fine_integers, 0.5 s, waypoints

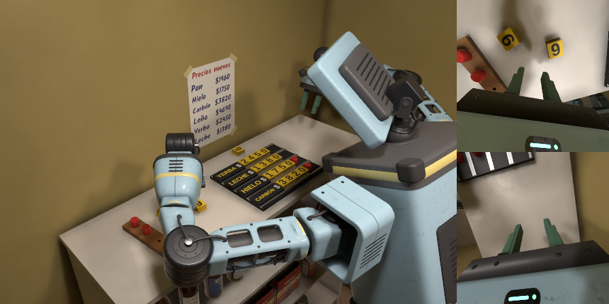R 614 -253 114, -5 34 -94, 99 13 0, 44. L 445 414 65, 10 -6 -99, -40 -92 1, 35. Base. Camera -335 820 766, 70 -50 -52, -59 -81 -1
61409,-25312,11384,-18916,-21463,-3295,4377,44481,41377,6538,30373,-6337,1739,3532,0,0,0

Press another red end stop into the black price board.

61400,-25303,11370,-18911,-21470,-3293,4377,45451,53834,6113,31127,-1966,2286,3532,3,12,1
